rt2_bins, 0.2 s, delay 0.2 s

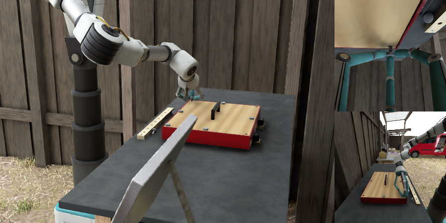R 419 160 83, -13 79 -60, -90 17 41, 10, tips 0 -15 200, 13 9 200, -3 2 198. Base. Camera 883 -1418 521, -33 90 -30, 94 34 0

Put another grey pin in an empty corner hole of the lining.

0 128 128 127 128 128 128 242 128 126 128 130 128 129 128 128 128 128 128 128
